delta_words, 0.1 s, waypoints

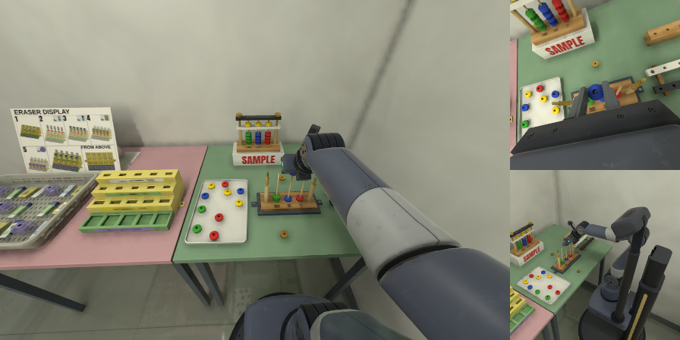R 128 363 427, -3 77 64, 100 0 4, 29. Base. Camera 539, 0 65 76, 100 0 0

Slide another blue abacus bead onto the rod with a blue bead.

R down 9 tipaway 0 close 4 B500500500
